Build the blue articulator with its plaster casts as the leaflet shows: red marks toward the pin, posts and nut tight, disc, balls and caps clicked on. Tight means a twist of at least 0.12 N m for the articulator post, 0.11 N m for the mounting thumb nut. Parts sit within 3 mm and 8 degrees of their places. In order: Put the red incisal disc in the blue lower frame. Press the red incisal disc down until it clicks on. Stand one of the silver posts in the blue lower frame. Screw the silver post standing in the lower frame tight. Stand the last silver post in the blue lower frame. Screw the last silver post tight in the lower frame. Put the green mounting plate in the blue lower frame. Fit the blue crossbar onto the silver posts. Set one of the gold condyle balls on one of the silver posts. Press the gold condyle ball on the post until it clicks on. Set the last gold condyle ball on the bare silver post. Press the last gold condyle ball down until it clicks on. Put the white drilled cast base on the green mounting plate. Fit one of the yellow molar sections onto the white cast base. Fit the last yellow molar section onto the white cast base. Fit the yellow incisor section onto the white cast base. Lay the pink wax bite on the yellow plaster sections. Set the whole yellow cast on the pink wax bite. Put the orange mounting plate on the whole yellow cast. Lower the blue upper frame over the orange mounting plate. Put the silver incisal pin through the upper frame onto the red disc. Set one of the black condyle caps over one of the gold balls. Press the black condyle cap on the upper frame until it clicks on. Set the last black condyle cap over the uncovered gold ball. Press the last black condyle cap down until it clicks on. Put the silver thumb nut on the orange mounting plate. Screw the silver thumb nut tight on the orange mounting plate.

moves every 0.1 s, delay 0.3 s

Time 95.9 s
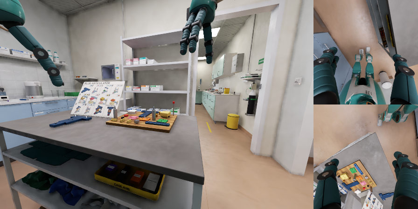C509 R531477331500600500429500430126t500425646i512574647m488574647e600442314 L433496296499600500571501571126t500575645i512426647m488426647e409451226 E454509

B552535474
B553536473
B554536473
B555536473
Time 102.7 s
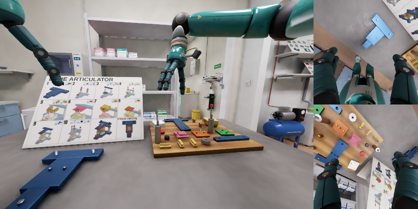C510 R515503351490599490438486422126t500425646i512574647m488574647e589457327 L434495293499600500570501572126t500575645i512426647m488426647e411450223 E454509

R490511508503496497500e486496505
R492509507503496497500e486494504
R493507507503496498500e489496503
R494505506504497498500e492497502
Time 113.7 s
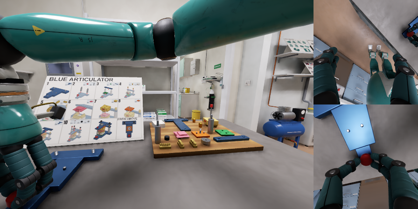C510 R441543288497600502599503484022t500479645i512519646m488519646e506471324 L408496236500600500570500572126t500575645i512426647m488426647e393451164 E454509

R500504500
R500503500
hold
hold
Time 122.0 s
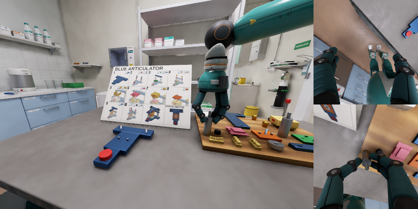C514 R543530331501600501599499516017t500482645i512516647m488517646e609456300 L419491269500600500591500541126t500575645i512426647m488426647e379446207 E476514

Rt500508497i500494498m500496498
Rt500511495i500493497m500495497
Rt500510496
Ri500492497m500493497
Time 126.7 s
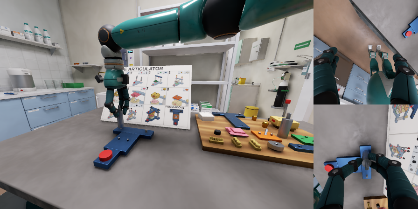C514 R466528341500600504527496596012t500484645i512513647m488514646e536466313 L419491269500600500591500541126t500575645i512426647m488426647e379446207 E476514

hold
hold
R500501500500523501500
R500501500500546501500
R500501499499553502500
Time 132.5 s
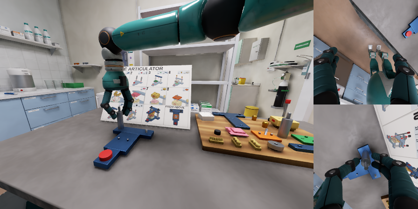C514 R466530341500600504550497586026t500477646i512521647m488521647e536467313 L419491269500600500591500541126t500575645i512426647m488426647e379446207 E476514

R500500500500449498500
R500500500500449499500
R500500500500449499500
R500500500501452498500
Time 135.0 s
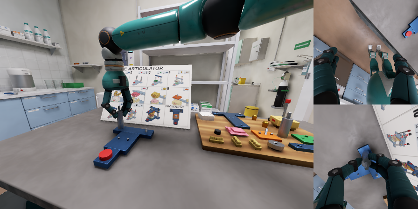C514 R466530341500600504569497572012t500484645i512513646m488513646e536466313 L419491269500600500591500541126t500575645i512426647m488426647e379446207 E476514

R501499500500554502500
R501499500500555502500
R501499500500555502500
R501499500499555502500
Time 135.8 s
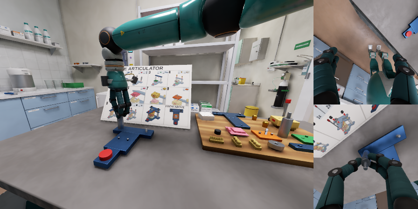C515 R466532343500600504565503424012t500484645i512513646m488513646e536467314 L419493270500600500591500541126t500575645i512426647m488426647e379448209 E476514

R501499499500554502500
R500499500500554502500
R500499500500555502500
R500499499500555502500
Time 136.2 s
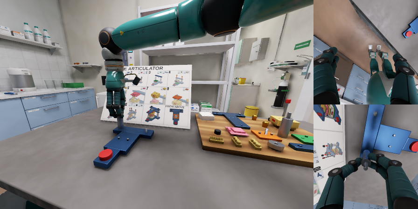C514 R466530342501600504487504401012t500484645i512513646m488513646e536465313 L419491269500600500591500541126t500575645i512426647m488426647e379446207 E476514

R500499499500554502500
R500499500500552502500
R500499500500547502500
R500499500500529501500
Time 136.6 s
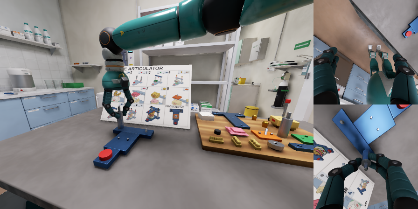C514 R466530342500600504418502443012t500484645i512513646m488513646e536464313 L419491269500600500591500541126t500575645i512426647m488426647e379446207 E476514

R500499500500510500500
hold
hold
hold
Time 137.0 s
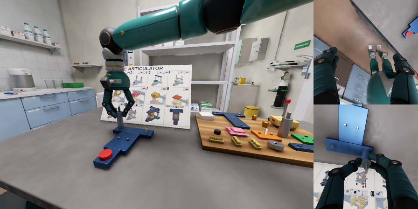C514 R467530342500600504400500504012t500484645i512513646m488513646e536463313 L419491269500600500591500541126t500575645i512426647m488426647e379446207 E476514

hold
R499498500
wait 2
R499498500500499500500t500508497i500496498m500495498
R499499500500498500500t500501500i500499500m500499500
Rt500499500i500501500m500502500
R500499500500495500500t500498500i500503500m500503500
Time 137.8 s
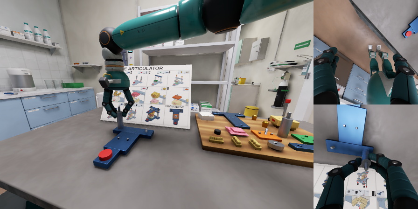C515 R467532343500600504400500505012t500484645i512513646m488513646e536465314 L419493270500600500591500541126t500575645i512426647m488426647e379448209 E476514

R500500500500479499500t500497499i500504500m500504500
R500501500500462499500t500496499i500506500m500506500
R500501500500453498500
R501500500501450498500i500504500m500504500
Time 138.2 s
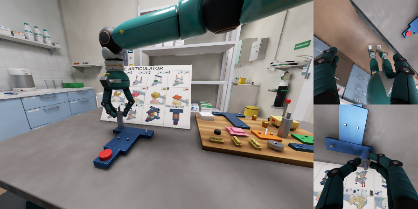C514 R466529342500600504400500496017t500480646i512515646m488515646e536463313 L419491269500600500591500541126t500575645i512426647m488426647e379446207 E476514

R500500499500449498500
R500500500500449498500
R500500500500449499500t500501500
R500500500500449499500
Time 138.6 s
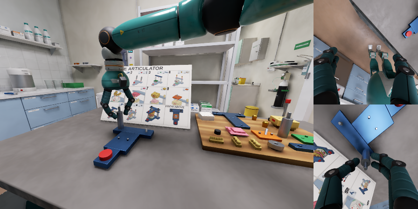C514 R466529342500600504428503431026t500477645i512521646m488520646e536464313 L419491269500600500591500541126t500575645i512426647m488426647e379446207 E476514

R500500500500449498500
R500500500501449498500
R500500500501449498500
R500500500500449498500
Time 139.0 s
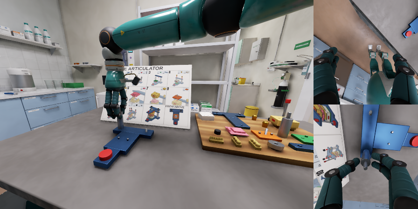C514 R466529342500600504497504400026t500478645i512521646m488521646e536465313 L419491269500600500591500541126t500575645i512426647m488426647e379446207 E476514

R500500500500449498500
R500500500500449498500
R500499500500449499500
R500500500500449499500e501497500
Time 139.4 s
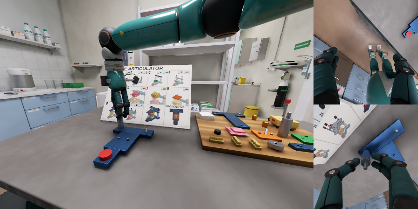C514 R466529342500600504569502427026t500478645i512521646m488521646e536466313 L419491269500600500591500541126t500575645i512426647m488426647e379446207 E476514

R500500500500450498500
R500499500501450498500
R500500500500449499500
R500500500500449498500
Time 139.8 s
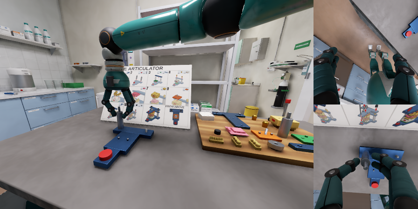C514 R466530342500600504600500497026t500478645i512521646m488521646e536466313 L419491269500600500591500541126t500575645i512426647m488426647e379446207 E476514

R500500500500449498500
R500500500500449499500
R500500500500449499500
R500500500501449498500
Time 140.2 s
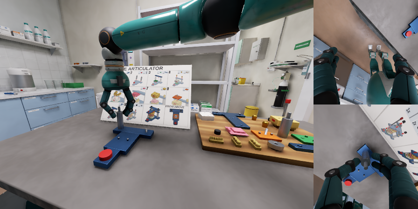C514 R466529341501600504574497568026t500478645i512521646m488521646e536466313 L419491269500600500591500541126t500575645i512426647m488426647e379446207 E476514

R500500500501449498500
R500500500500449498500
R500500500500449498500
R500500500500449498500
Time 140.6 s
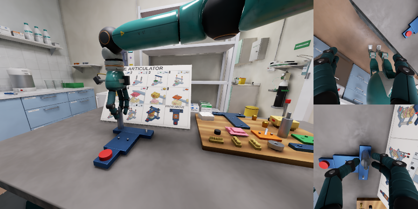C514 R466529342500600504505496600026t500478645i512521646m488521646e536466313 L419491269500600500591500541126t500575645i512426647m488426647e379446207 E476514

R500500500500449498500
R500500500500453498500
R500500500500471499500
R500500500500490500500
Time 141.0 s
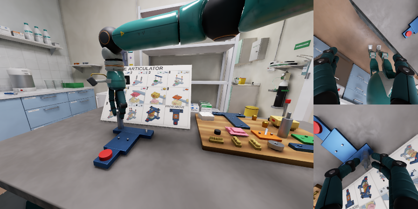C514 R466529342500600504433497574026t500478645i512521646m488521646e536467313 L419491269500600500591500541126t500575645i512426647m488426647e379446207 E476514

hold
hold
hold
hold
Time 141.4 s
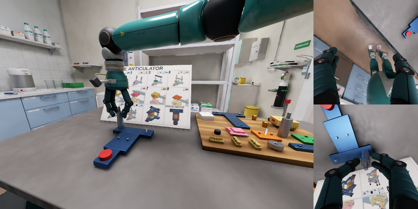C514 R466529342500600504411498546026t500478645i512521646m488521646e536467313 L419491269500600500591500541126t500575645i512426647m488426647e379446207 E476514

R500501500
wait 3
Rt500507500i500492500m500492500
R500500500500502500500t500501500i500499500m500499500
R500500500500504500500t500506498i500495499m500495499
R500500500500508500500t500499500i500496500m500496500
R500499500500526501500
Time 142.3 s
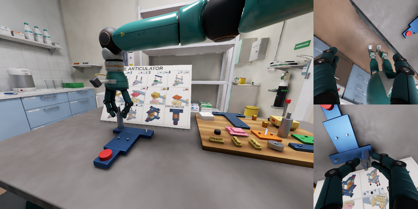C514 R466530342500600504411498546023t500479645i512520646m488520646e536467313 L419491269500600500591500541126t500575645i512426647m488426647e379446207 E476514

R499499500500545502500i500497501m500497501
R500500500500553502500t500501500i500499500m500499500
R500501500500554502500t500507498i500496498m500496498
R500500500500554502500t500513495i500492496m500492496
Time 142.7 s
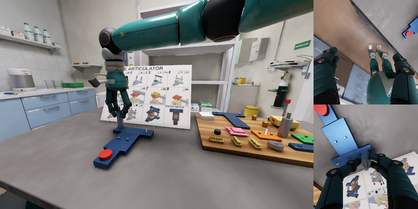C514 R466530342500600504423498563017t500481645i512515646m488515646e536467313 L419491269500600500591500541126t500575645i512426647m488426647e379446207 E476514

R500500500499555502500t500514495i500491496m500491496
R500499500500555502500t500514495i500490497m500490497
R500499500500555502500t500513495
R500499501500554502500
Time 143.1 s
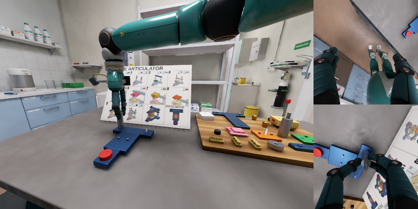C514 R466530342500600504493496600013t500483645i512513646m488513646e536467313 L419491269500600500591500541126t500575645i512426647m488426647e379446207 E476514

R500500501500554502500i500490496
R500500500500555502500
R500499500500555502500e500495499
R500499500500554502500
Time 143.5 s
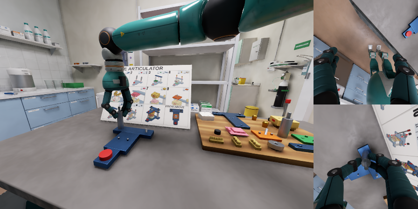C514 R466530341500600504569497572012t500483645i512512646m488512646e536467313 L419491269500600500591500541126t500575645i512426647m488426647e379446207 E476514

R500499500500554502500
R500500500500555502500
R500499500500555502500
R500499500500554502500
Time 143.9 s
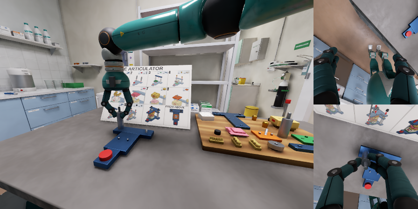C514 R466530341500600504600500497012t500483645i512512646m488512646e536466313 L419491269500600500591500541126t500575645i512426647m488426647e379446207 E476514

R500499500500554502500
R500499500500555502500
R500499500500555502500
R500499500500554502500
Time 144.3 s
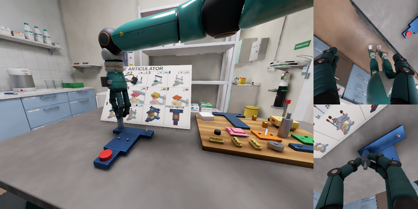C514 R466530341501600504565503424012t500483645i512512646m488512646e536465313 L419491269500600500591500541126t500575645i512426647m488426647e379446207 E476514

R500499500500554502500
R501499500500555502500
R501499500500555502500
R500499500500554502500
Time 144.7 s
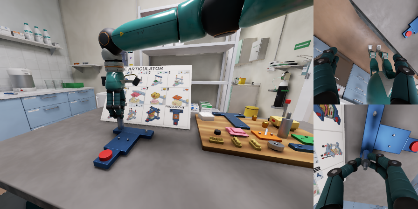C514 R466530341501600504487504401012t500483645i512512646m488512646e536465312 L419491269500600500591500541126t500575645i512426647m488426647e379446207 E476514

R500499500500554502500
R500499500500552502500
R500499500500546501500
R500499500500528500500
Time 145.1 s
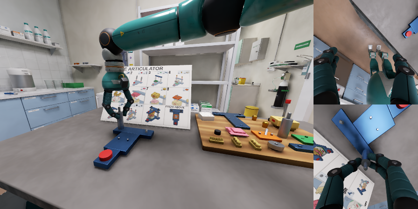C514 R466530342500600503418502443012t500483645i512512646m488512646e536464312 L419491269500600500591500541126t500575645i512426647m488426647e379446207 E476514

R500499500500510500500
hold
hold
hold
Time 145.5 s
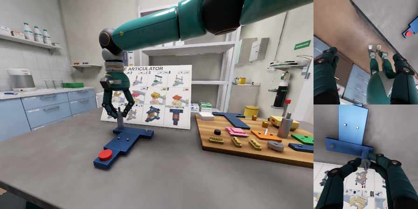C514 R466530342501600504400500503012t500483645i512512646m488512646e535464312 L419491269500600500591500541126t500575645i512426647m488426647e379446207 E476514

hold
hold
R500498500
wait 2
R500499500t500507497i500496498m500496498
R500499500500499500500t500501500i500499500m500499500
R500499500500498500500t500499500i500501500m500502500
R500500500500494500500t500497500i500503500m500503500
R500500500500478499500t500497500i500504500m500504500
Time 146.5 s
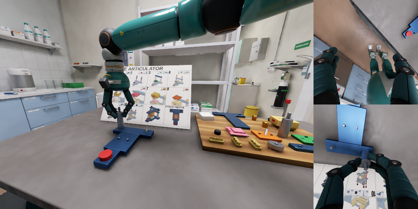C514 R466530342500600504400500504013t500482645i512513646m488512646e536464312 L419491269500600500591500541126t500575645i512426647m488426647e379446207 E476514

R500500500500460498500t500496500i500507500m500507500
R500501499500451498500
R500501499500448499500t500499500
R500500500500447499500m500502500
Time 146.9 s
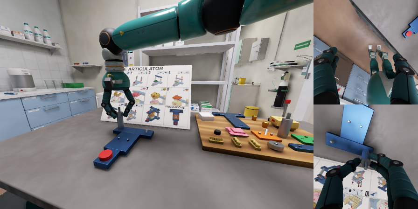C514 R466530342500600504402501480020t500479645i512516646m488516646e535464312 L419491269500600500591500541126t500575645i512426647m488426647e379446207 E476514

R500500500501447498500
R500500500501447498500
R500500500500447498500
R500499500500447498500
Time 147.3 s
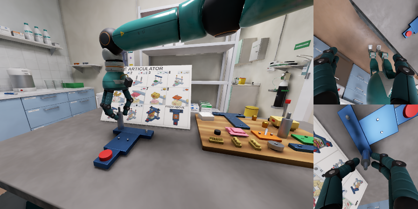C514 R466530342500600504446503416027t500477646i512521646m488521646e536465313 L419491269500600500591500541126t500575645i512426647m488426647e379446207 E476514

R500499500500447498500
R500500500500447498500
R500500500500447498500
R500500500500447499500
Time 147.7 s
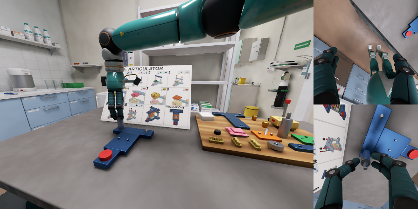C514 R466530342500600504524504403027t500477646i512521646m488521646e536466313 L419491269500600500591500541126t500575645i512426647m488426647e379446207 E476514

R500500500500447499500
R500500500501447498500
R500500500501446498500
R500500500500446498500
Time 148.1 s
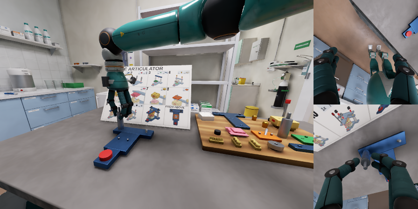C514 R466530342500600503587502451027t500477646i512521646m488521646e536466313 L419491269500600500591500541126t500575645i512426647m488426647e379446207 E476514

R500500500500447498500
R500500500500447498500
R500500500500447498500
R500500500500447499500
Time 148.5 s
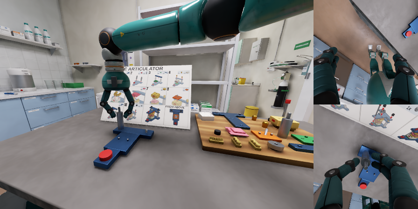C514 R466530342501600504595498530027t500477646i512521646m488521646e536467313 L419491269500600500591500541126t500575645i512426647m488426647e379446207 E476514

R500500500500447499500
R500500500500447498500
R500499500500451498500
R500500500500470499500
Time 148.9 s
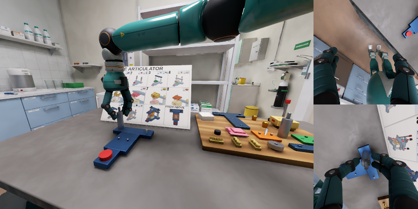C514 R466530342500600504544497590027t500477646i512521646m488521646e536467313 L419491269500600500591500541126t500575645i512426647m488426647e379446207 E476514

R500500500500490500500
R500500500500498500500
hold
hold
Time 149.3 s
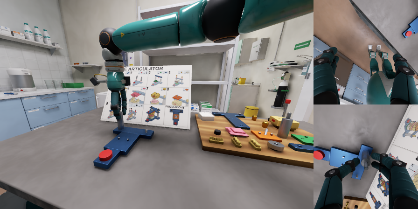C514 R466530341500600504488497599027t500477646i512521646m488521646e536468313 L419491269500600500591500541126t500575645i512426647m488426647e379446207 E476514

hold
hold
hold
R500501500
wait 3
R500500500500501500500t500509500i500492500m500492500
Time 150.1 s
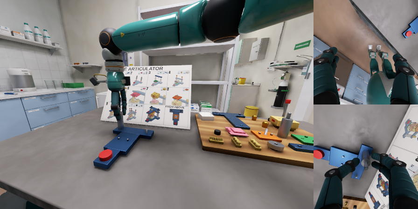C514 R466530341500600504488496599027t500477646i512521646m488521646e536468313 L419491269500600500591500541126t500575645i512426647m488426647e379446207 E476514

R500500500500502500500t500503499i500498500m500498500
R500500500500504500500t500510497i500492498m500492498
R500499500500509500500t500501500i500495500m500495500
R500499501500526501500t500499501i500496501
R500499501500544502500t500502499i500499500m500499500
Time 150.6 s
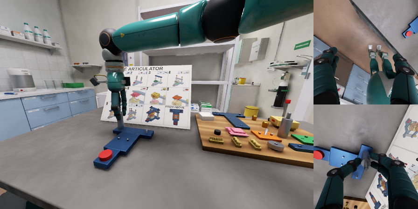C514 R466530341500600504489497599019t500481646i512517646m488517647e536468313 L419491269500600500591500541126t500575645i512426647m488426647e379446207 E476514

R500500500500553502500t500513495i500494497m500494497e500496500
R500501500500555502500t500521490i500488494m500488494
R500500500500555502500t500522489i500486493m500486493
R500500501500554502500t500522490i500485494m500485494
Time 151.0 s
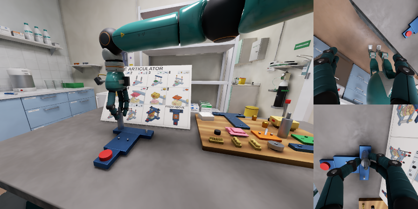C514 R466530342500600504528497596015t500481646i512514647m488514647e536468313 L419491269500600500591500541126t500575645i512426647m488426647e379446207 E476514

R500499501500554502500i500485494
R501499501500555502500
R501499501499555502500
R501499500499554502500
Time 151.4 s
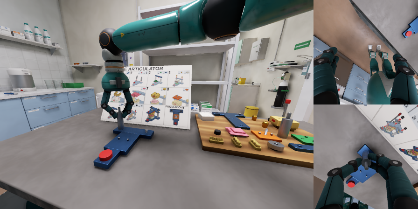C514 R466530341500600504590498544011t500484644i512513645m488512645e536467313 L419491269500600500591500541126t500575645i512426647m488426647e379446207 E476514

R501499500500554502500
R501499500500553501500
R501499500500545501500
R501499500500535501500
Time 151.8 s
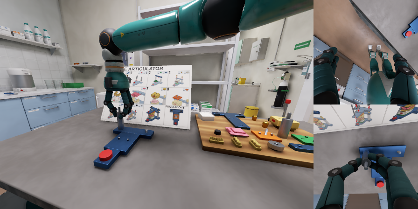C514 R466530342500600504593501463011t500484645i512513646m488512645e536466313 L419491269500600500591500541126t500575645i512426647m488426647e379446207 E476514

R501499500500526501500
R501499499500520501500
R501499499500516501500
R500499500500513501500
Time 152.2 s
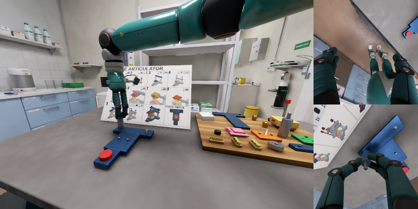C514 R466530342501600504549503413011t500484645i512512646m488512645e536466313 L419491269500600500591500541126t500575645i512426647m488426647e379446207 E476514

R500499499500513500500
R500499499500513500500t500520491i500487495m500488495
R500499499500512501500t500517492i500490496m500490496
R501499499500512501500t500519491i500488495m500489495
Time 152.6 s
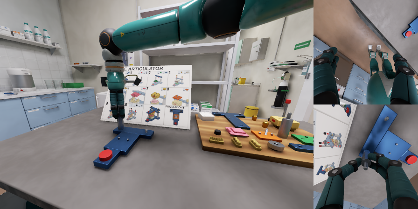C514 R466530342500600504524503403011t500484645i512513646m488512645e536466313 L419491269500600500591500541126t500575645i512426647m488426647e379446207 E476514

R500499499500513500500t500516493i500491496m500491497
R500499499500513500500t500518492i500489496m500490496
R500499499500513501500t500520491i500487495m500488495
R500499499500513501500t500522489i500485494m500486494
